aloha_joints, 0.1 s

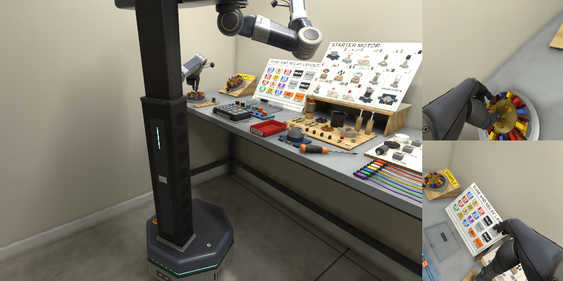R joints 73 77 -49 103 70 -98 17, 462 -373 1237, 0 0 -100, 100 0 0, 96, tips 15 -12 123, 21 106 124, 4 106 125, -13 107 122, -28 104 102. L joints -31 15 25 94 -42 -87 58, 489 251 939, 3 6 -100, -53 -85 -7, 10, tips 17 -29 124, 15 -64 126, 6 -44 69, -10 -41 61, -22 -40 55. Torso joints 701. Base. Camera -860 -659 1267, 79 46 -40, 50 -87 -1
[-0.535, 0.268, 0.435, 1.643, -0.738, -1.517, 1.004, 0.11, 0.017, -0.029, 0.124, 0.015, -0.064, 0.126, 0.006, -0.044, 0.069, -0.010, -0.041, 0.061, -0.022, -0.040, 0.055, 1.268, 1.344, -0.849, 1.796, 1.229, -1.706, 0.295, 1.00, 0.015, -0.012, 0.123, 0.021, 0.106, 0.124, 0.004, 0.106, 0.125, -0.013, 0.107, 0.122, -0.028, 0.104, 0.102, 0.701, 0.000, 0.000, 0.000]

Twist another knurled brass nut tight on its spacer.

[-0.502, 0.188, 0.442, 1.729, -0.622, -1.421, 0.830, 0.12, 0.015, -0.028, 0.124, 0.015, -0.065, 0.126, 0.006, -0.044, 0.072, -0.010, -0.040, 0.062, -0.022, -0.040, 0.057, 1.268, 1.343, -0.850, 1.794, 1.228, -1.704, 0.293, 1.00, 0.015, -0.012, 0.123, 0.021, 0.106, 0.124, 0.004, 0.106, 0.125, -0.013, 0.107, 0.122, -0.028, 0.104, 0.102, 0.701, 0.000, 0.000, 0.000]
